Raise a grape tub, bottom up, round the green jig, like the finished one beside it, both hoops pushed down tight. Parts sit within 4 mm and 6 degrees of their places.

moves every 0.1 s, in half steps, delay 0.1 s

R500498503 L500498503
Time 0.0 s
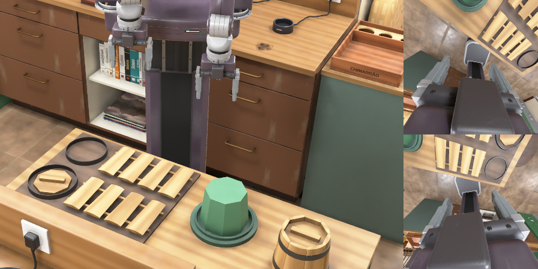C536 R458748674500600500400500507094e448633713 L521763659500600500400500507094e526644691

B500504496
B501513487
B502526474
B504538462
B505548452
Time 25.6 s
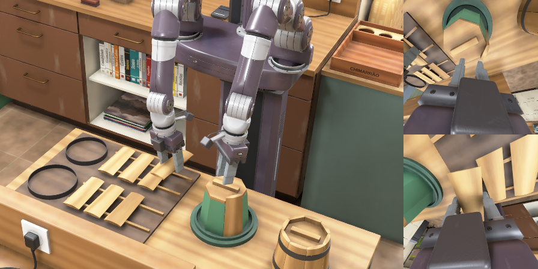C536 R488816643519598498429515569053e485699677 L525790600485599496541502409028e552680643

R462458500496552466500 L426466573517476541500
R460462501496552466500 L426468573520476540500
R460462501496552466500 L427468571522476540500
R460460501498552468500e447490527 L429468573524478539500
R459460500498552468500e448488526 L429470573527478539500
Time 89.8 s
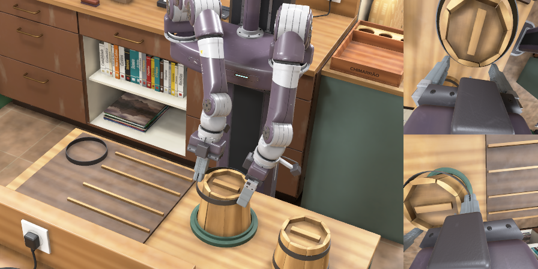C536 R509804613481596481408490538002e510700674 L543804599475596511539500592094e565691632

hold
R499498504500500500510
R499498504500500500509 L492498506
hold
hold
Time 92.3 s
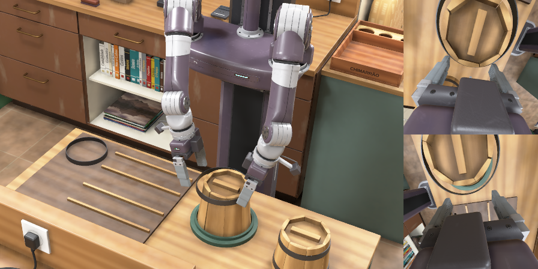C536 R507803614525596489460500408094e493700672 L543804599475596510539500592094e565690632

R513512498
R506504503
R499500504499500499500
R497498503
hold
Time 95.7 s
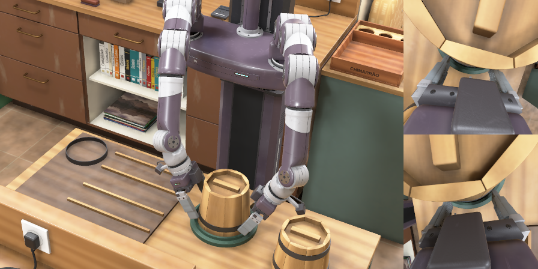C536 R512830612545587481461500408094e489727668 L545829599456588518539500592094e573719622

R458464521506500514500 L495508506498500496500
R432438532505500513460 L503496503497500494500
R412446549505504510460 L511484500495500490500
R404466558503506508460 L520474497494498489500
R400486562504508507472 L525468494495498490500
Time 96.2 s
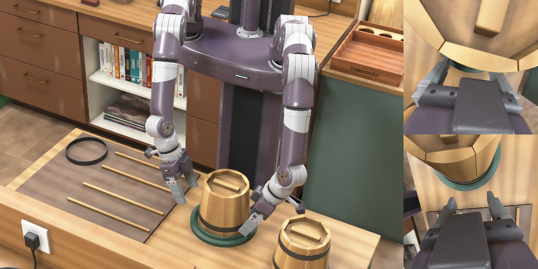C536 R499821618535592484460499409058e485712671 L546829598460590517540500592094e572716623

R399496564504510507500 L525464494497498492500
R397502565503512508500 L521460495
R394502565503512508500 L517454500498496496500
R396502567503512508500 L516452501
R394502568503512508500 L513452501500496497500
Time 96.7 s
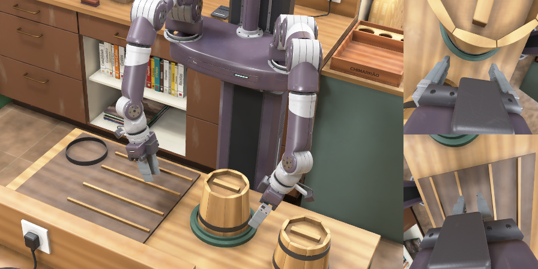C536 R472819634527595483451499413030e469705678 L552819596466593513537500593094e574706625

R397502565503512508500 L509454503500496497500
R397502565503512508500 L504454504500496497500
R394502565502512510500 L503456506500496497500
R393502567502512510500 L502460504500498497500
R397502565503512508500 L500466506500498497500
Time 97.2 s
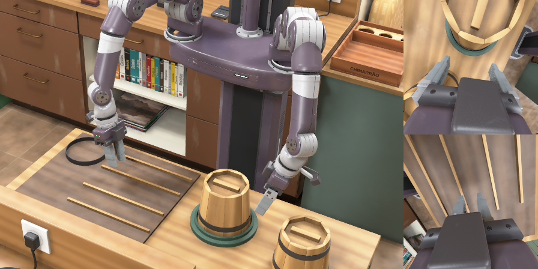C536 R444820651519597482442496419030e453703689 L555807597468594512533500594094e575695629

R397502565503512508500 L499468507500498497500
R397502565502510510500 L497472506499498499500
R401500564500510508500 L499476504
R415500555502510507500 L499482504500498500500
R429500546502510507500e463506528 L500486503e499498501
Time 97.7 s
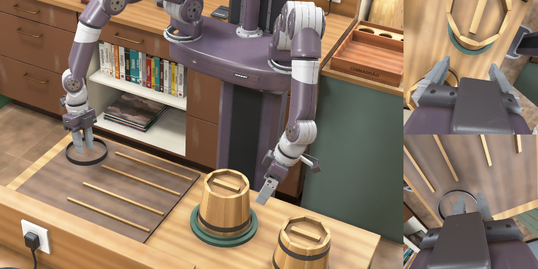C536 R415820669510598481434492425030e438705703 L554799597469595510531500595094e575688633

R449500534 L500488503e497494506
R468500522502504504500 L501490501e499496501
R483500512 L501494501e500498500
R496498504 Le499502499
hold
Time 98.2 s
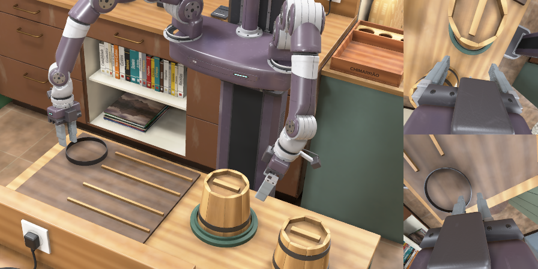C536 R405821675506598482431491428030e434706706 L554796598469595510531500595094e575686634

hold
hold
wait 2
R504500501
hold
hold
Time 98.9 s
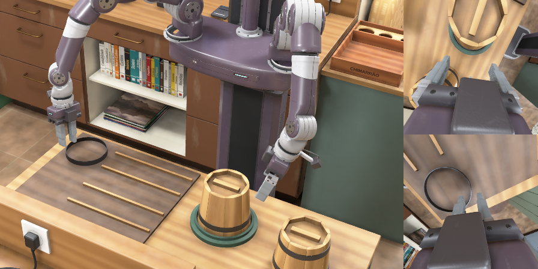C536 R405821675506598482431491428030e434705706 L554796598469595510531500595094e575686634

hold
R504516496
R507536490497500500500
R507548487
R505548489
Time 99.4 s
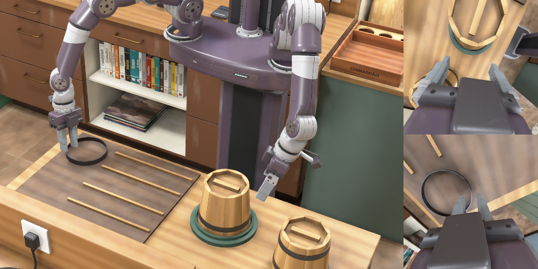C536 R406826673506598481431490428030e433709705 L554796598469595510531500595094e575686634

R503540491
R503528494
R501512499 L503498503
hold
R501498501
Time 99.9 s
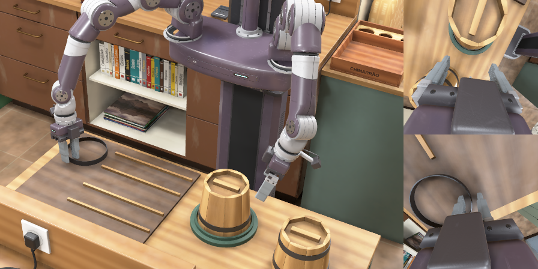C536 R407835671506598481431490428030e433718703 L554796598469595510531500595094e575686634

hold
R501498501500500500470
hold
hold
hold
R501494501
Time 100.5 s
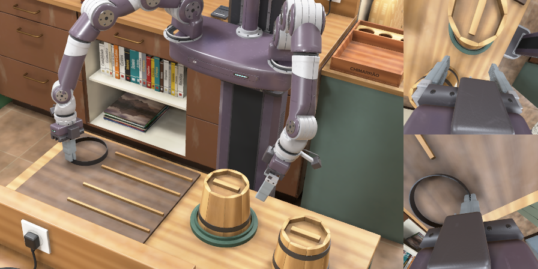C536 R407835671506598481431490428002e433718703 L554796598469595510531500595094e575686634

R503480500
R510462495500502500500
R535450481500508500500
R561446464500514500500
R578448455500518500500 L503500500
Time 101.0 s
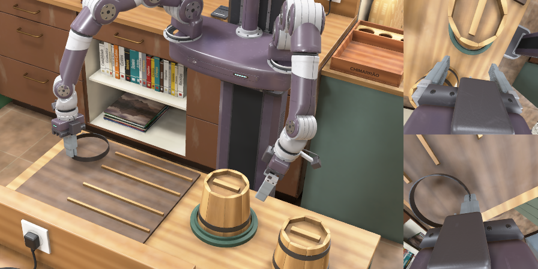C536 R411826668504598480428489431002e438708700 L554796598469595510531500595094e575686634

R586450449499520499500
R590452445500520497500
R589452447500520497500
R589452447500520497500
R589452447500520497500
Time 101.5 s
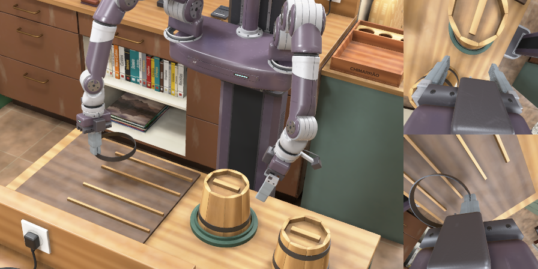C536 R434813654500598480416489446002e456694691 L554797597469595510531500595094e575687634

R588452445499520499500
R588452448499520499500
R588452448501520499500
R589454447501520499500
R590460445499520499500
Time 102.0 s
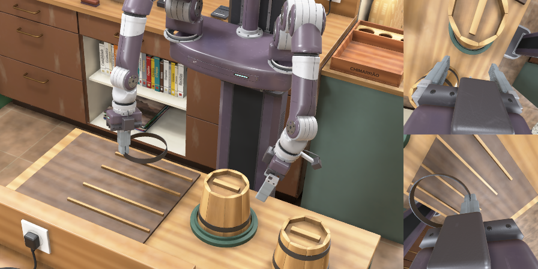C536 R458801639497598480408489463002e474684684 L554797597469595510531500595094e575687634

R592464444499522499500
R595470444500522497500
R595476444499522499500
R596482445499520499500
R596486445499520499500
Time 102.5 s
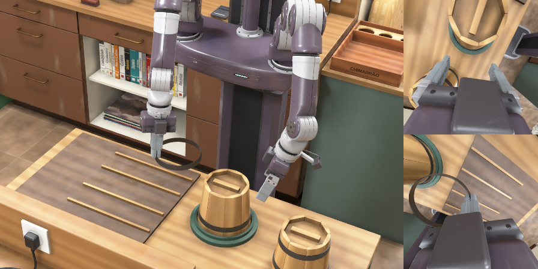C536 R480794625493598481402489481002e489683681 L554797597469595510531500595094e575687634

R595492446499522499500
R592498449499522499500
R578500455499516499500
R564502464500514497500
R545502476500510497500
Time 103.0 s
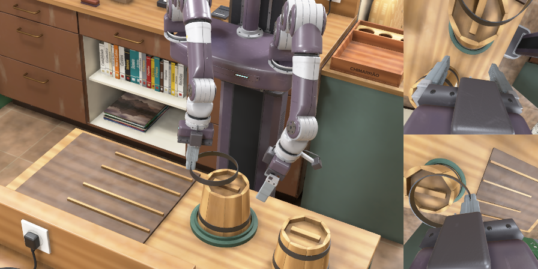C536 R505792610489598482401489499002e504692675 L554797597469595510531500595094e575687634

R528500485499506499500
R513498495
hold
hold
hold
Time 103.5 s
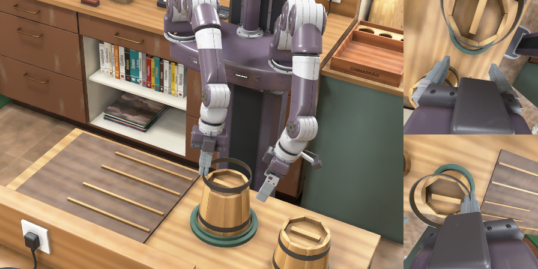C536 R512793606489598483401490505002e508697673 L554797597469595510531500595094e575686634

hold
R500498503
hold
R497498503
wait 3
R502502504500500506500
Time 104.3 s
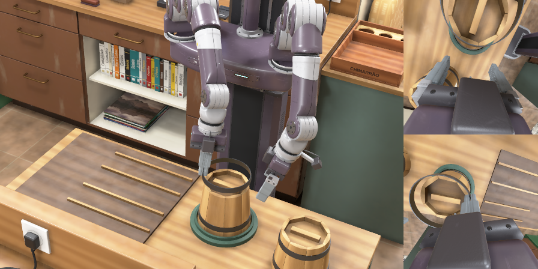C536 R512793606489598483401490505002e508697673 L554797597469595510531500595094e575687634

R503506503500500514500
R504512501500500517500
R504516501500500514500
R500518503
R499516504499500501500
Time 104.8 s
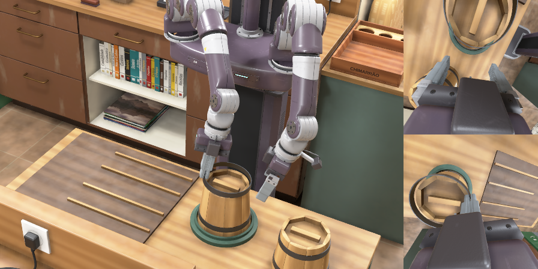C536 R512796606479596484402479505002e512702672 L555797597469595510531500595094e575687634

R497510503
R499504504500500500510
R500498503500500500509
hold
hold
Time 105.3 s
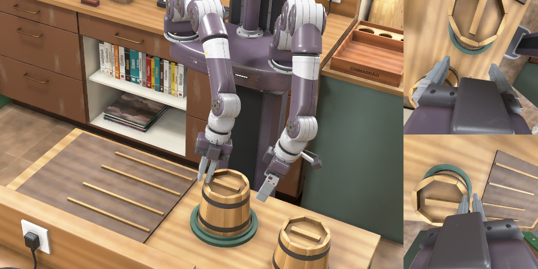C536 R512799606478596484403478505011e512703672 L554797597469595510531500595094e575687634

R499496504
R499486504
R499478504500498500500
R496484507500490497500
R492494509500478494540
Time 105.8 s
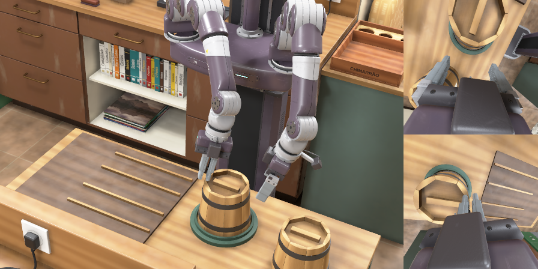C536 R512796606478596484403478504011e512702672 L554797597469595510531500595094e575687634

R488498516500462492540 L496502504500498497500
R486496520498448487540 L489508506
R488496522498440484540 L485516508
R489500520501436484522 L482520508
R496508518501436484500 L478526509499500499500
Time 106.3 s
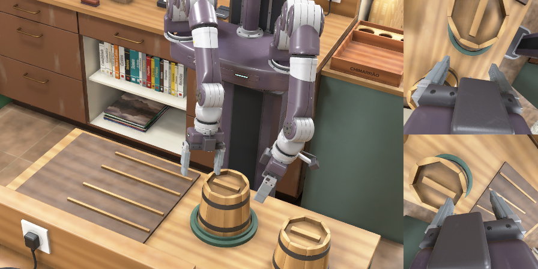C536 R510796610494597477406487468091e505693675 L553799598470595510530499595094e573688633

R500518517498436484500 L476528511
R505528515498436484500 L478524509
R509534514500440486500 L479520508
R512536511498450487500 L483516509
R514532505498464490500 L486510509
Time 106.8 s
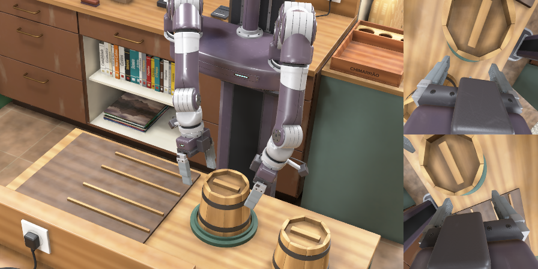C536 R511803614522596483442499419094e496698672 L546806600471595510530500595094e569693631

R517526500500480494500 L487506507
R517518497 L490502505
R510508498
hold
L500498503
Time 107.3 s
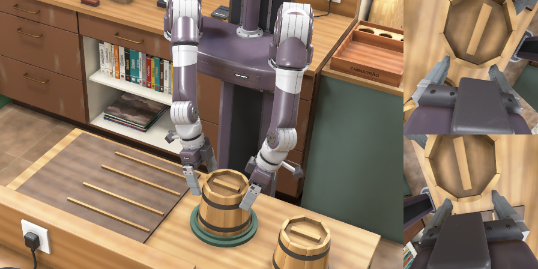C536 R514808613528595486453501412094e497704670 L544808601471595510530500595094e567694631

hold
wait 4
L499496504
hold
L497498503
hold
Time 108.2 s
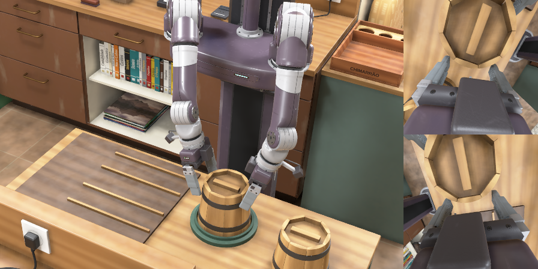C536 R514808613528595486453500412094e497704670 L544808601471595510530500595094e567693631

R499500504500498500500
R500500503
R504498501 L495498506
R510496498 L489498509
R511496497 L486498509
R514498497 L482498510
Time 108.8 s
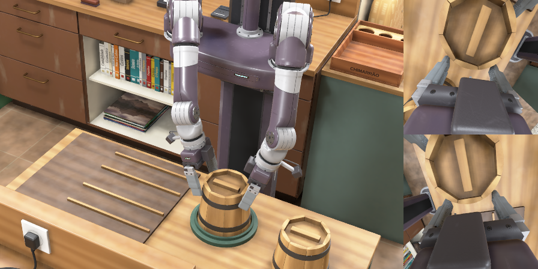C536 R515809613527595486453501412094e497704670 L544808601471595509530500595094e567693631

R514504497 L482506510
R514512497 L483514509
R514516497 L483520509
R514520497 L482522508503502503500
R514520497 L482522508
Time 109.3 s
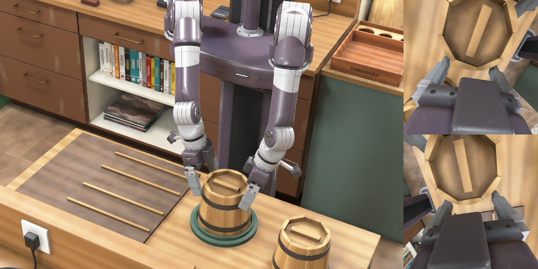C536 R515809613526595485453500412094e498705670 L544809601472596508530501596094e566694631

R517520497 L480522509
hold
R514520497
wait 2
R499512504 L499514504
R486512512501498496500 L516514498504502504500
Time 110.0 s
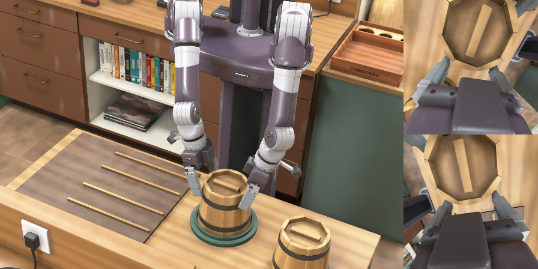C536 R515809613527595485453499412094e497705670 L544809601472596508530501595094e566695631

R478532512497494489500 L521532492506506511500
R478548506491490480500 L520548491509510520500
R485566505489488476500 L513566495509512525500
R490568502489488479500 L504570496508512524500
R499556499492492485500 L496558499505508515500
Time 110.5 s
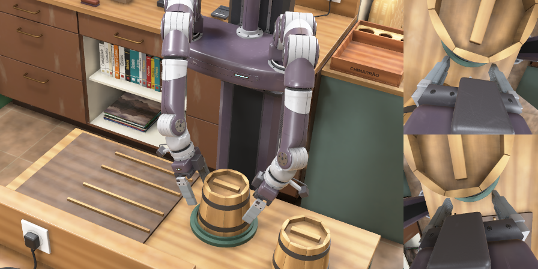C536 R511820614539591484458501409094e490714668 L547820599461591517536498593094e573708625

R504536498496496493500 L492536503502504507500
R504514501 L495514506
hold
R500498503 L500498503
hold
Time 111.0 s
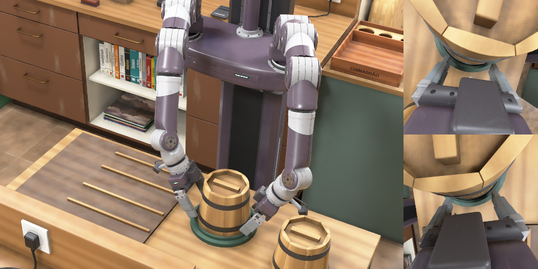C536 R511829613546587482462501407094e488724668 L547829599455587521540499592094e575719623

hold
L499498501
hold
hold
R501498501 L496498504
R507498498 L492498506
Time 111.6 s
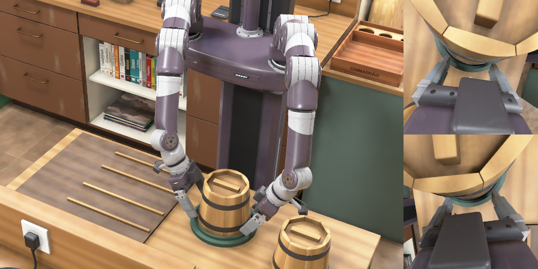C536 R511829613545587482462501407094e488724668 L547829598455587521540499592094e575719623

R511498497 L487498507
R513498498 L487498507
R514502500 L485502510
R516510498 L482510510
R515516495 L482516510
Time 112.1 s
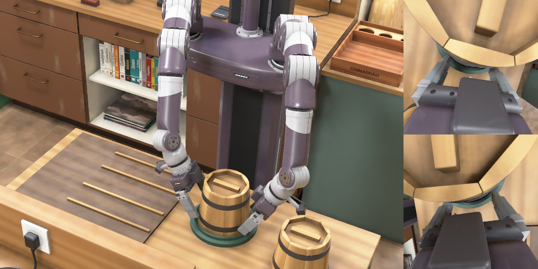C536 R512829612545588482462501408094e489725667 L545829599456588520539499592094e573718623

R515520495 L482520510
R515520495 L483522509
R515522495 L482522510503500503500
L482522510
hold
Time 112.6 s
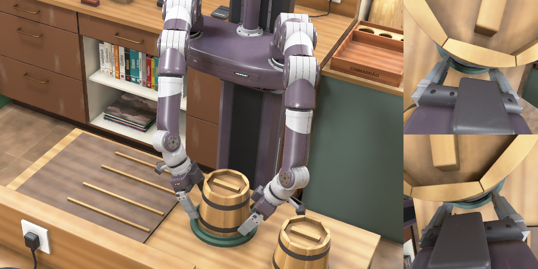C536 R512830612545587481462500408094e489727667 L545829599455587520540500592094e573720623

R518520495 L482522510
hold
R518520495501500499500
hold
hold
R504508501503500506500 L495510506500500494500
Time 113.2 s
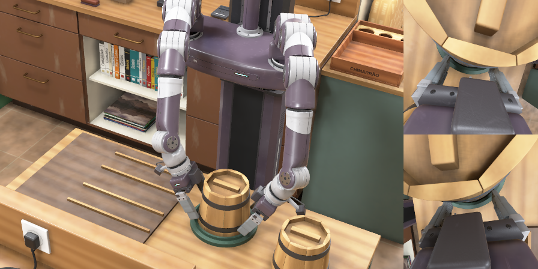C536 R512830612546587482462500407094e489727667 L545829599455587520540500592094e574721623

R490492510506500511500 L510496501497500489500
R475460521508500518500 L528464499494500483500
R467424532508500521500 L542424502491500480500
R474404542509500520500 L546402513491500480500
R483396544508500518500 L542396517492500482500
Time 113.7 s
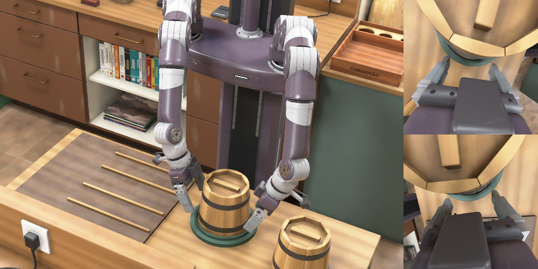C536 R508823615535592486462501408094e490715668 L550823597465592516539499592094e573709625

R487396540508500518500 L537398516494500483500
R488402536509498517500 L536402515495500482500
R488414530507498513500 L532414513495500485500
R489428526506500511500 L524428512497500489500
R494450521506500508500 L517450511500500492500
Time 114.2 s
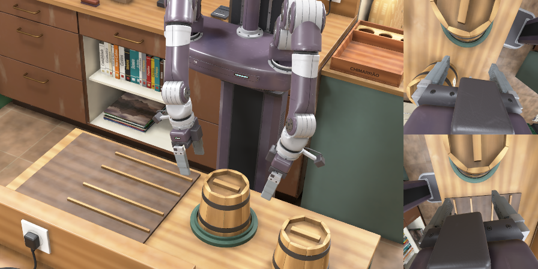C536 R504795625521598492462500408094e493687679 L561795601480598509539500592094e575681639

R495468514503500506500 L512466508500502494500
R497484509 L504484504
L501494501
hold
hold
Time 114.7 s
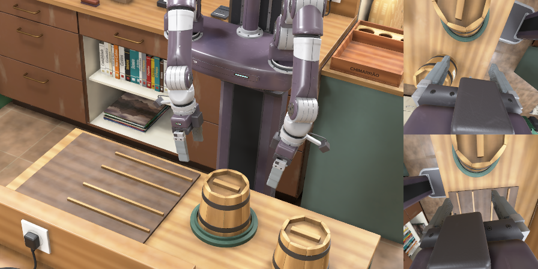C536 R504789627517598494462501408094e494683681 L563789602483598508540499592094e575678641

hold
L499498504
hold
hold
hold
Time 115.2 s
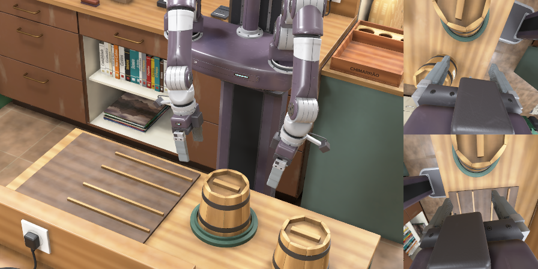C536 R504789627517598494462501408094e494683681 L563789602483598509540499592094e575678641

hold
hold
hold
hold
hold
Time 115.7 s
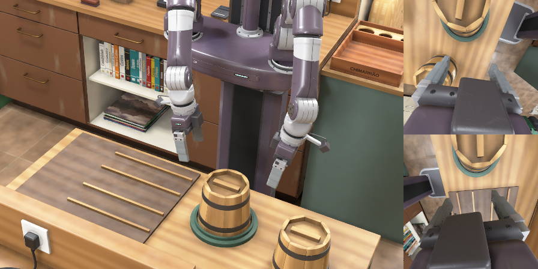C536 R504789627517598494462501408094e494683681 L563789602483598509540499592094e575678641

done
